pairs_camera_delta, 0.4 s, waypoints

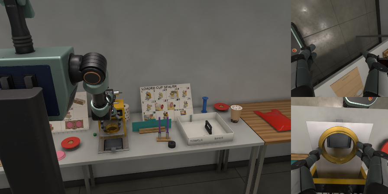R -229 198 1594, 4 91 41, -98 12 -18, 84, tips 0 -53 145, 12 48 147, -12 48 146. L -920 402 1209, -37 88 30, -90 -42 13, 122, tips 0 70 145, 12 -68 147, -12 -69 147. Base. Camera 1760, -3 -91 -42

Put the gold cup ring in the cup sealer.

R: position x=+0 y=+2 z=+1 rotation rx=+0.1 ry=+0.0 rz=+0.0 grip=-15 thumb thumb_x=+0 thumb_y=+32 thumb_z=-3 index index_x=+0 index_y=-25 index_z=-3 middle middle_x=+0 middle_y=-24 middle_z=-3 | L: position x=+2 y=+0 z=+4 rotation rx=+0.8 ry=+0.0 rz=-0.6 grip=+2 thumb thumb_x=+0 thumb_y=+2 thumb_z=+0 index index_x=+0 index_y=-2 index_z=+0 middle middle_x=+0 middle_y=-2 middle_z=+0 | base forward=+0 left=+0 turn_left=+0.0
